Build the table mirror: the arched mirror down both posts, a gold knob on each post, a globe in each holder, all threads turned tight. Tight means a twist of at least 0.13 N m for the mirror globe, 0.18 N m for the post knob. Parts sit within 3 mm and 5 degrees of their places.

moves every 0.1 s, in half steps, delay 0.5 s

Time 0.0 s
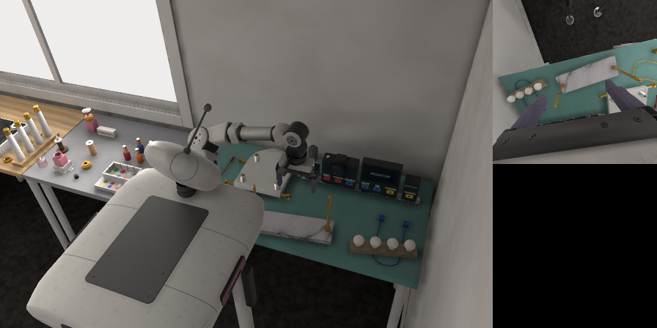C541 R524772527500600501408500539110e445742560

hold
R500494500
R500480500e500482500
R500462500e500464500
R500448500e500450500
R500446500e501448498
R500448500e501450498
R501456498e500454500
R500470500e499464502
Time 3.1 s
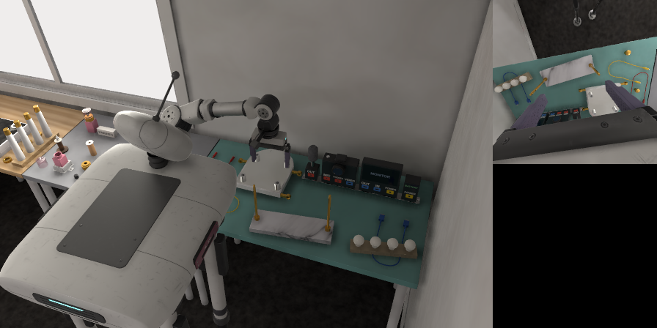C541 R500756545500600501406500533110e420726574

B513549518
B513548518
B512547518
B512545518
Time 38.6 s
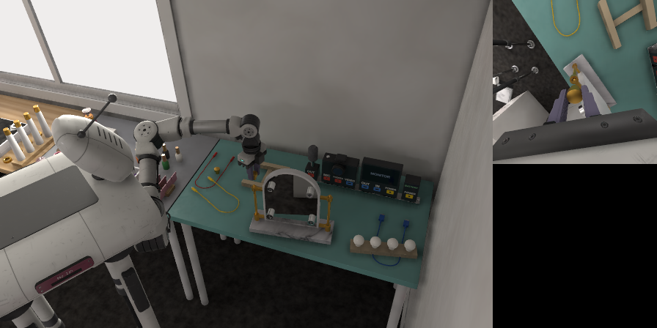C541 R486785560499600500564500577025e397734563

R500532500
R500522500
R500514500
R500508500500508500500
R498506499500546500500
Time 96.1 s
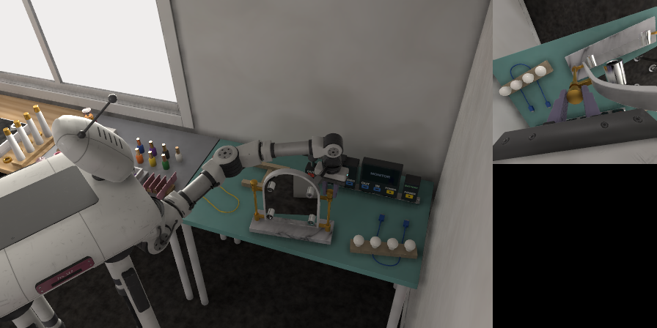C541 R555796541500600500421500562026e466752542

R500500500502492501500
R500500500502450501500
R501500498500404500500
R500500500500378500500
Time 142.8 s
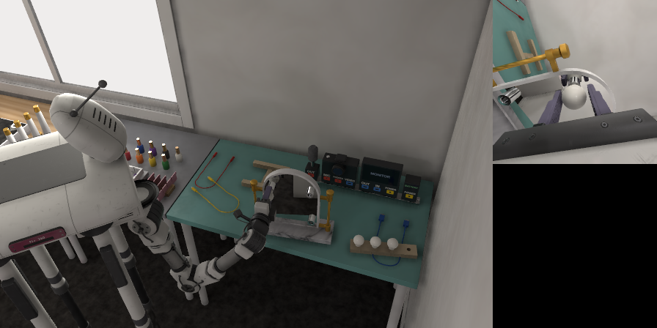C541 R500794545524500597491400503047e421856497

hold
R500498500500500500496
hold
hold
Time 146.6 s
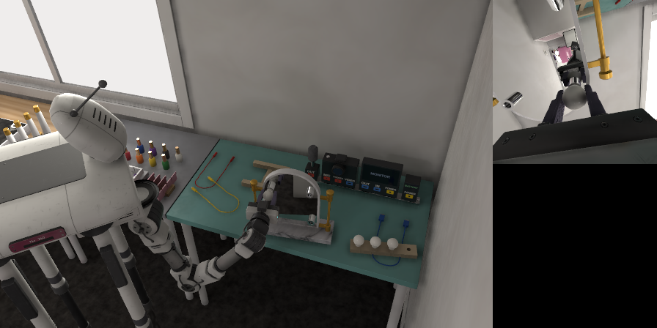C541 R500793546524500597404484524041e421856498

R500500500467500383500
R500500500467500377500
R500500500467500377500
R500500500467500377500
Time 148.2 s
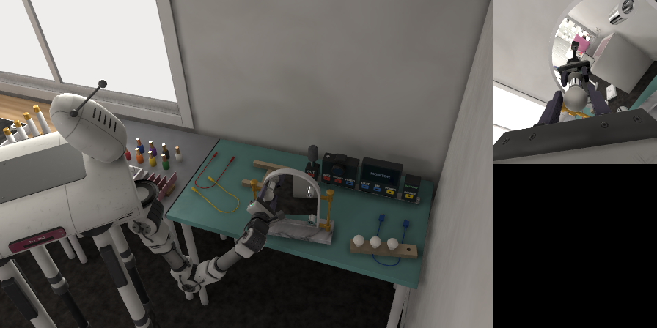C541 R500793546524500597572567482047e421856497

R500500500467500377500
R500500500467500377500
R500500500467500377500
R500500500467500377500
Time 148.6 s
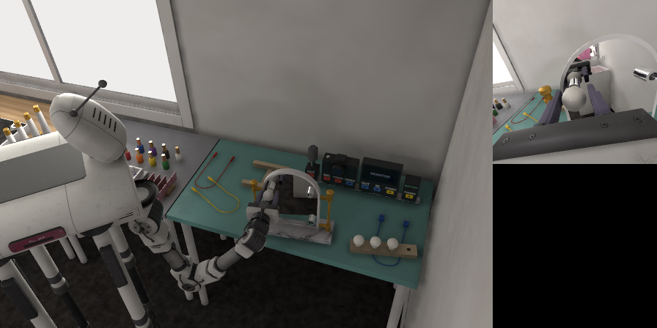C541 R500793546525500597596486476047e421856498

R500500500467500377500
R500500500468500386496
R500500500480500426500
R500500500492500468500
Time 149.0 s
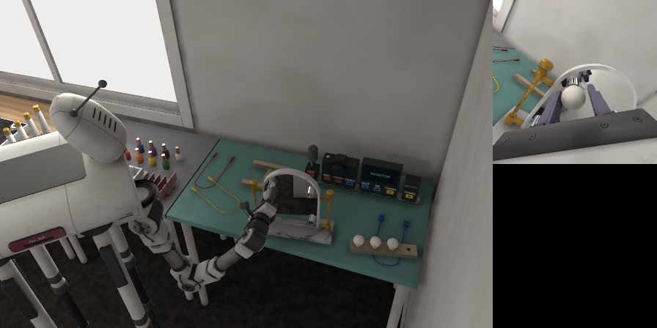C541 R500793546525500597551415487047e421856498

R500500500
R500500500500500500496
R500500500500500500500
R500498500500500500496
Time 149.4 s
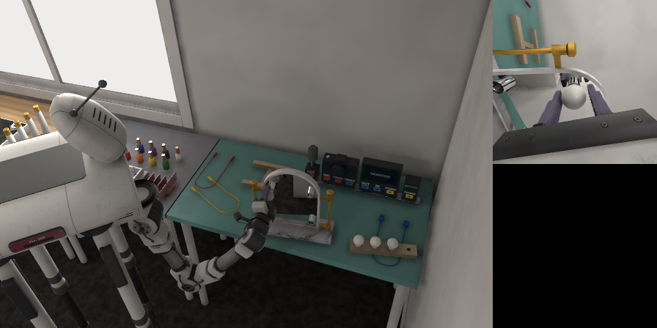C541 R500793546525500597471405508047e421856498

hold
R500498500500500500496
hold
R500498500502500507500
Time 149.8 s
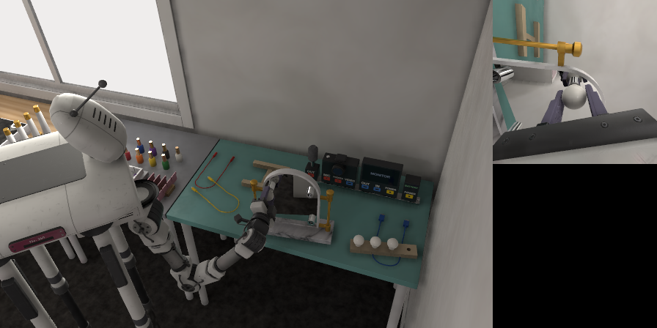C541 R500793546525500597468406508039e421856498

R500498500513500545500
R500498500524500590500
R500496500531500616500
R500496500535500621500
R500496500533500623500
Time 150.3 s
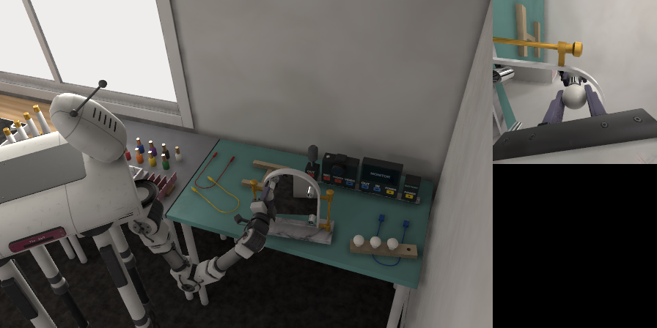C541 R500794546525500597469405508037e421856498

R500494500533500623500
R500494500535500621500
R500494500535502621500
R501494498535502621500
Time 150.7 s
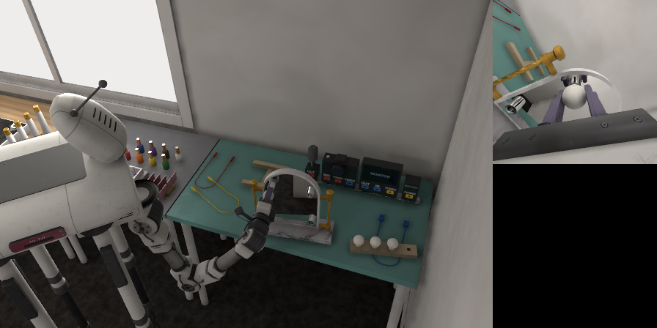C541 R500794546525501597538408491037e421856498

R501494498535502621500
R501494498533500623500
R501494498533500623500
R504494498533502623500
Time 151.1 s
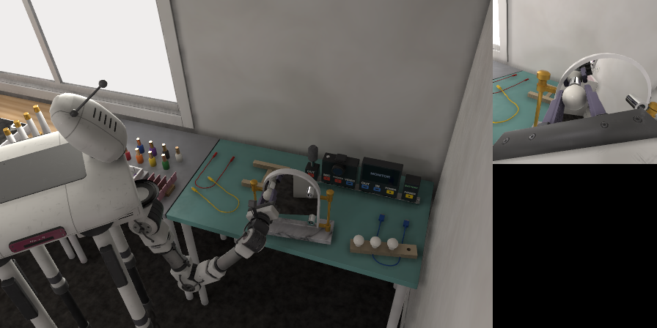C541 R500794546524501597593470477037e421856498

R504494498535502621500
R504496498533502623500
R504496498533502623500
R502496497535502624500
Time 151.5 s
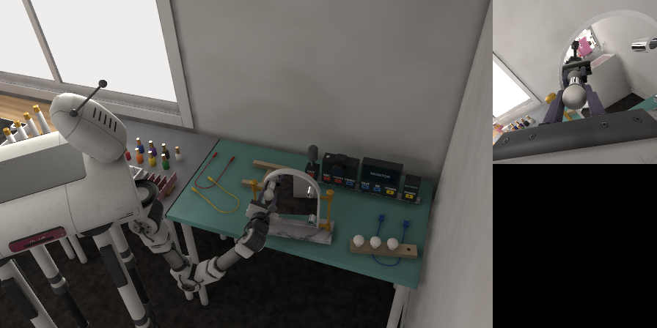C541 R500794546524501597587544478037e421856498

R500498497534502626500
R497496500534500626500
R497494500535500621500
R497494500531500606506
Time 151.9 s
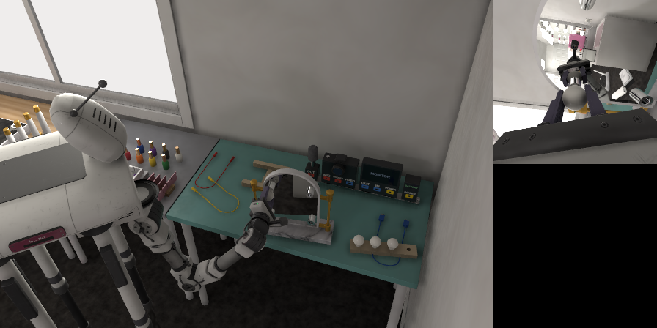C541 R500794546524501597524597493037e421856498

R500494500523500587506
R501496498517500562500
R503496500512500543500
R504498498507500523500
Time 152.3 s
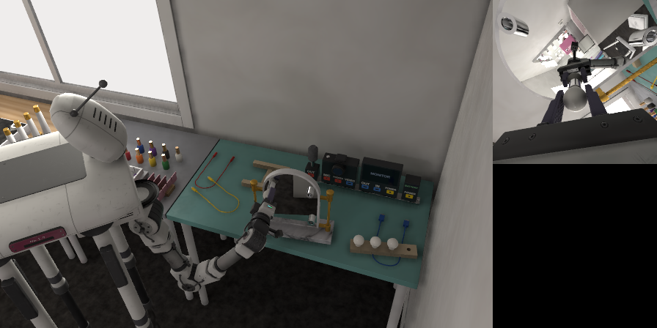C541 R500794546524501597444582513038e421856498

hold
R504500498500502503506
R504500498500502500500
hold
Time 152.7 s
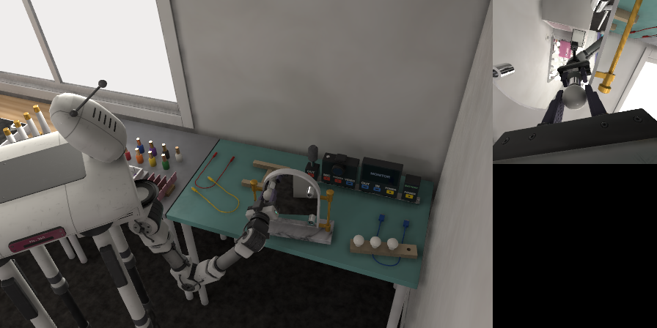C541 R500793546524500597411540522038e421856498

hold
hold
R504500498511502544500
R504500498523502584500
R504500498521500580500
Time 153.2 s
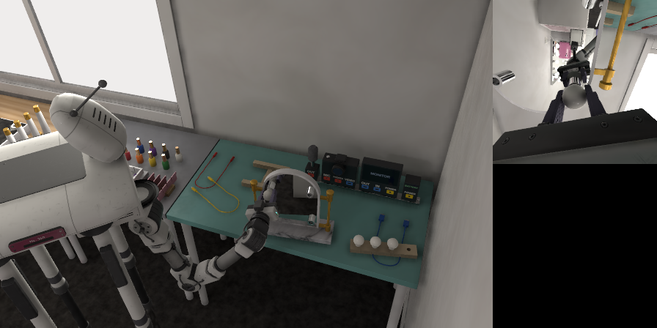C541 R500793546524500597408533522037e421856498

R503502500513500548506
hold
R501502498502500507506
hold
hold
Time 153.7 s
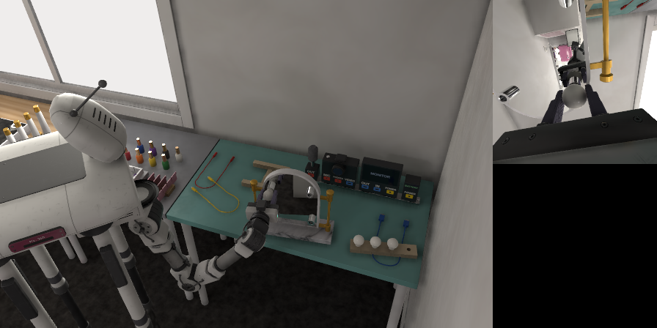C541 R500793546525500597403499525039e421856498

hold
hold
R501502498500500500506
hold
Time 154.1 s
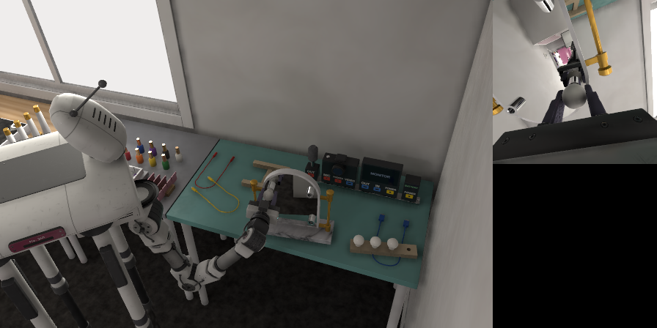C541 R500793546524500597404485524037e421856498

hold
R501502498504500518500
R501502498508500532500
R501500498508500535500
R501500498507500526500
R501500498505500517500
R501500498503500510500
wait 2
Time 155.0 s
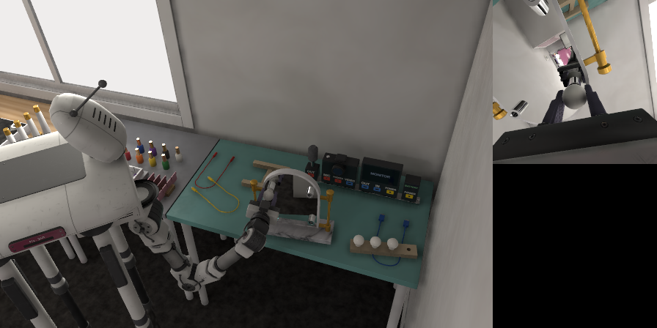C541 R500793546524500597406476523037e421856498

R500500500500502503513
hold
hold
R500500500
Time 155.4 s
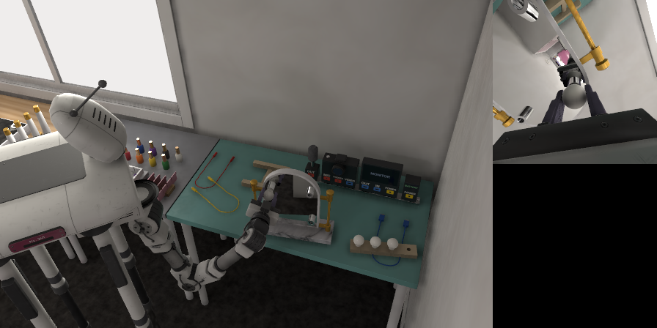C541 R500793546524500597409465523037e421856498

R500500497
R495500481
R489500459500500497500
R479500436497500485500
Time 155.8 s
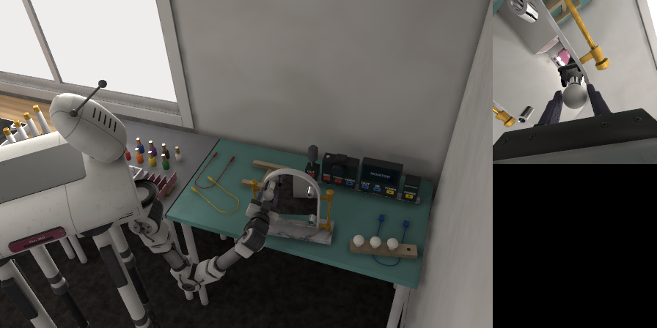C541 R500793546525500597410464523050e421856498

R474500423492498471500
R471500421488500457500
R471498427487500452500
R478500444489500459500
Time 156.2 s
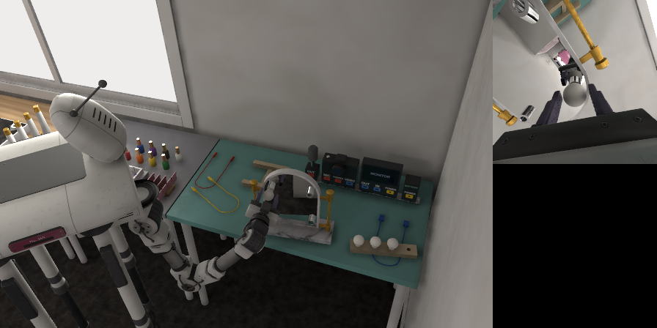C541 R499793542525501597410464523050e421856497

R484500462491498470500
R492500484495498483500
R497500495
R500500500
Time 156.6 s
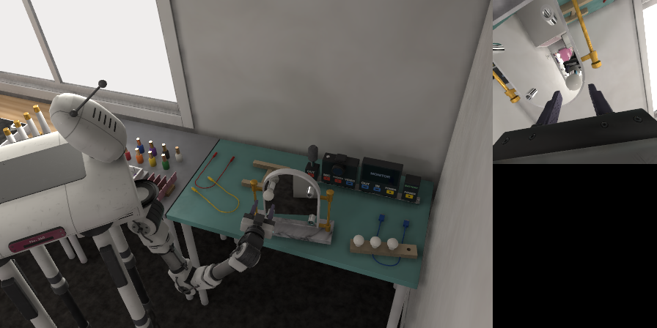C541 R495793529525501597404485525050e420857495

hold
hold
hold
hold
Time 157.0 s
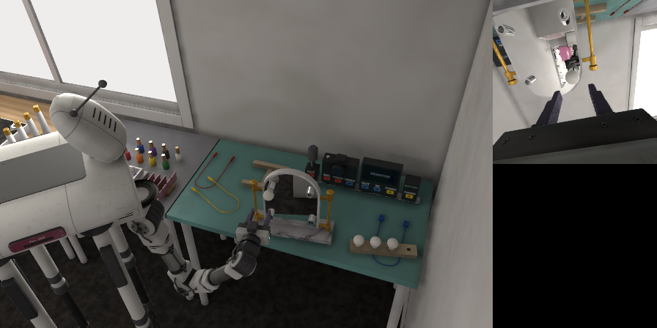C541 R492793522524500597403505524050e419857493

hold
R500502500
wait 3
B504498500
B514495500
B528489501
B543484502
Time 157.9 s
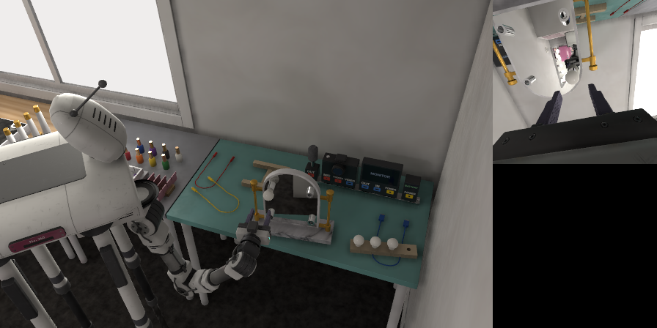C541 R492793522524500597403504524050e419857493

B553479502
B558478502
B556478502
B550480502
B540484502
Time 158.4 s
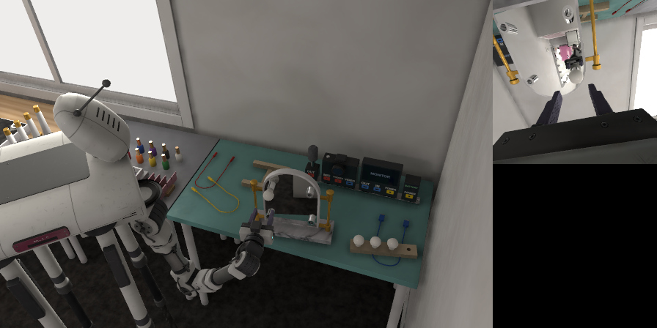C541 R499793522524500597403505524050e429857494

B526490501
B511496501
hold
hold
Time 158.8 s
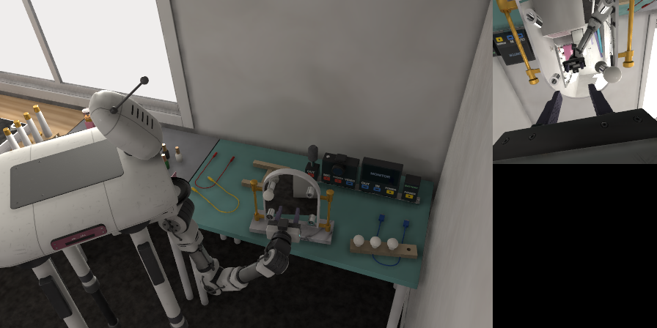C541 R520794524524500597403504524050e447857494

hold
hold
hold
R504502501497500498504
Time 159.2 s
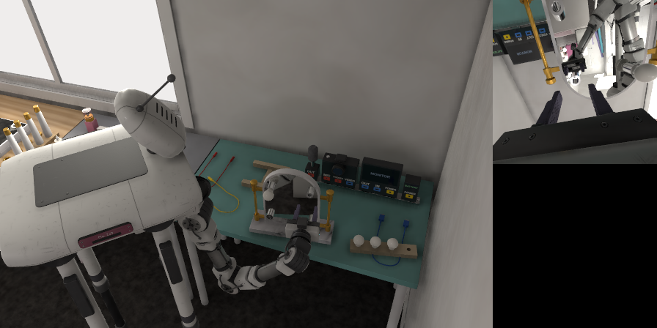C541 R533794524523500597403504523050e460857495

R528510504482496481500
R558522507467490461500
R591532510454486446500
R610540512449482442500
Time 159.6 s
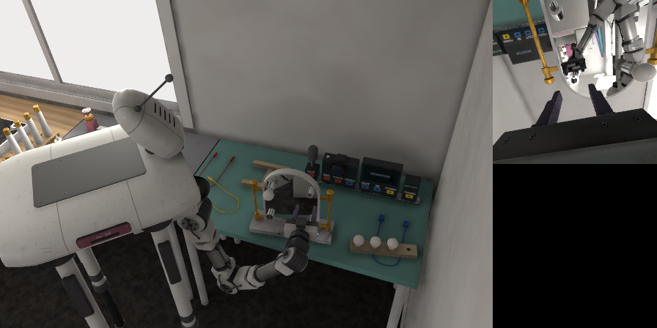C541 R532794524523500597403504523050e460857495

R620542513447480441500e599448478
R624546511448478444500e587444454
R622550507444474446500e581434429
R618552501440470450500e580420415
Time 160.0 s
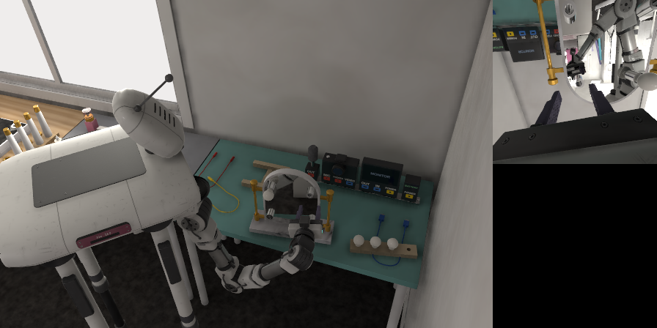C541 R540796525520511597404524517054e471853494

R612552496437462453500e579402412
R604554490435458457500e580394433
R596550484435452459500
R590544479436448462500
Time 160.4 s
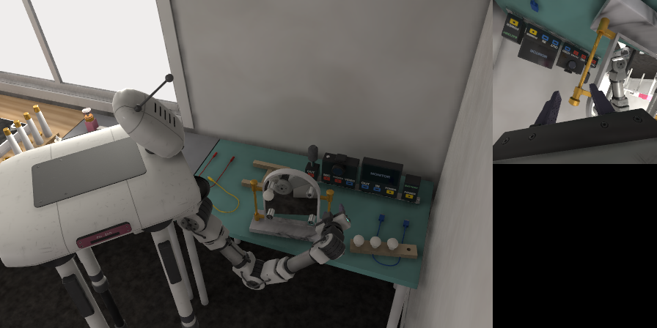C541 R563805528515537592422561488054e490841486

R585534475435444467500
R582530473435442469500
R575528472437440476500
R568530472440440483500
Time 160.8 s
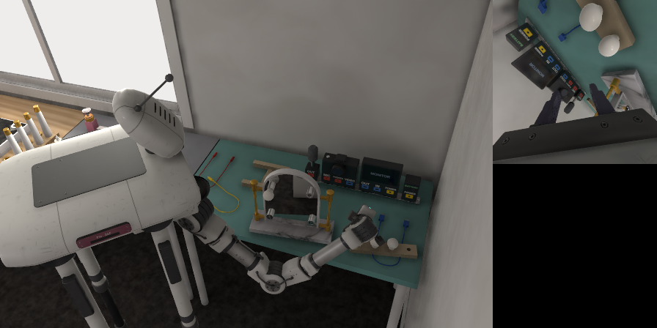C541 R585815527508569572453566442054e506821473

R555532475446446491500
R542532479454452494500
R527528485467466500500
R515520491479478501500
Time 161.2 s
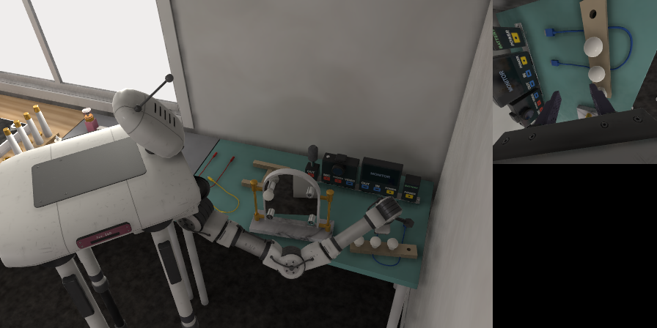C541 R602822522504592539496539408054e519799477

R505510497490490500500
hold
hold
R502500501500500500500
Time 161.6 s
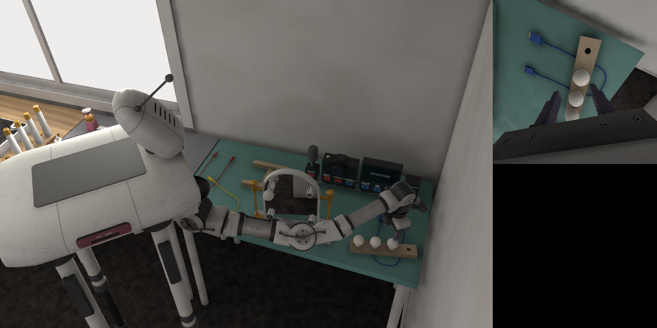C541 R612828517501600506532506405054e526784489

hold
R500500500
hold
hold
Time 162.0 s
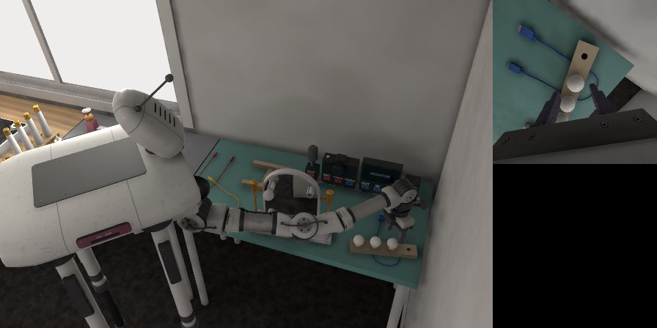C541 R613829516500600500538500407054e526783491

hold
hold
hold
R499500502
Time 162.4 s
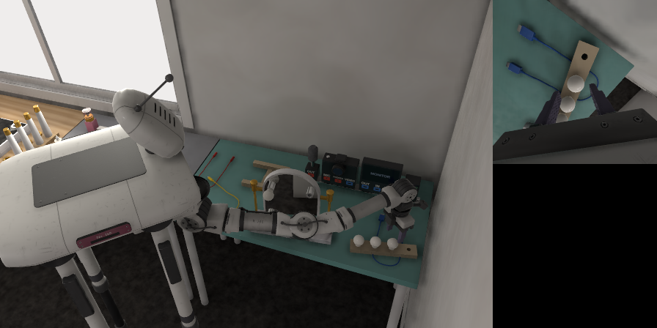C541 R613829516500600500538500408054e526783491

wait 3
R498516499
R497534498
R495548496
R497550498
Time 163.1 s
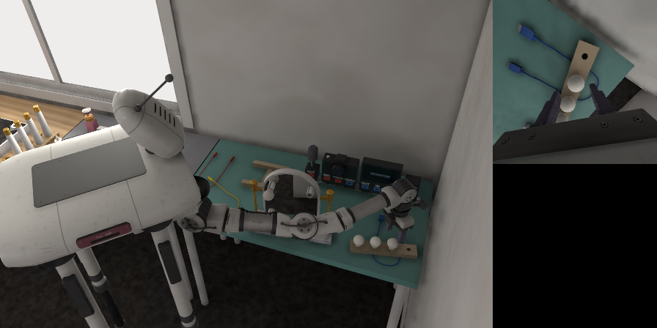C541 R613830516500600500538500408054e526783491

R498548499
R500544500
R500532500
R500520500
hold
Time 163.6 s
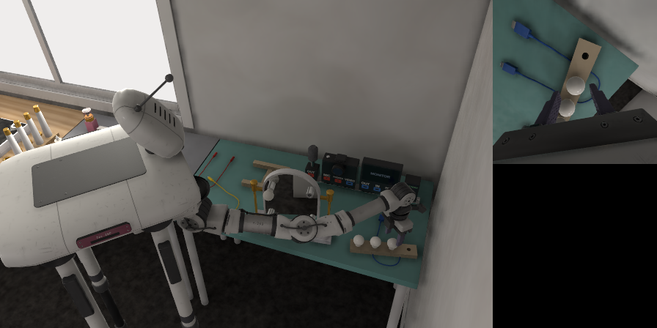C541 R612835516500600500538500408054e526786490

hold
R500500500
R500500500500500500496
hold
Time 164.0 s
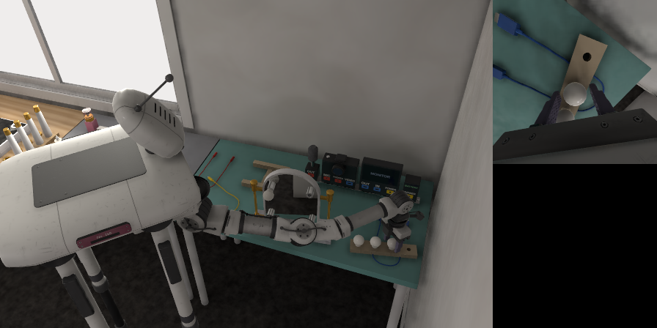C541 R612844516500600500538500408054e525790491

hold
R500500500500500500496
hold
R500500500500500500496
hold
